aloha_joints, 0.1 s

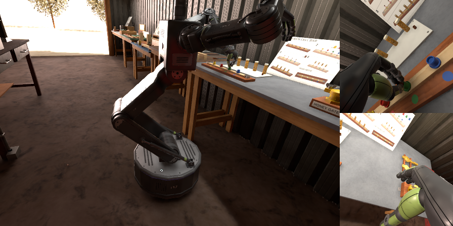R joints 118 66 -75 118 -90 97 -129, 408 -276 1094, 0 0 -100, 100 0 0, 96, tips 15 -12 123, 21 106 124, 4 106 125, -13 107 122, -28 104 102. L joints 115 22 -118 126 -123 93 -69, 445 115 889, 16 27 -95, -97 -16 -20, 3, tips 15 -36 124, 24 -53 125, 6 -57 126, -10 -41 62, -21 -39 57. Torso joints 311. Base. Camera -242 -1052 1132, 20 87 -45, 98 -20 5
[2.006, 0.392, -2.054, 2.200, -2.139, 1.622, -1.202, 0.04, 0.015, -0.036, 0.124, 0.024, -0.053, 0.125, 0.006, -0.057, 0.126, -0.010, -0.041, 0.062, -0.021, -0.039, 0.057, 2.060, 1.159, -1.316, 2.052, -1.574, 1.697, -2.255, 1.00, 0.015, -0.012, 0.123, 0.021, 0.106, 0.124, 0.004, 0.106, 0.125, -0.013, 0.107, 0.122, -0.028, 0.104, 0.102, 0.311, 0.000, 0.000, 0.000]

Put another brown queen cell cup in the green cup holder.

[2.004, 0.391, -2.054, 2.199, -2.141, 1.621, -1.200, 0.03, 0.015, -0.036, 0.124, 0.024, -0.054, 0.125, 0.006, -0.057, 0.126, -0.010, -0.041, 0.062, -0.021, -0.039, 0.057, 2.060, 1.158, -1.316, 2.052, -1.574, 1.698, -2.255, 1.00, 0.015, -0.012, 0.123, 0.021, 0.106, 0.124, 0.004, 0.106, 0.125, -0.013, 0.107, 0.122, -0.028, 0.104, 0.102, 0.311, 0.000, 0.000, 0.000]
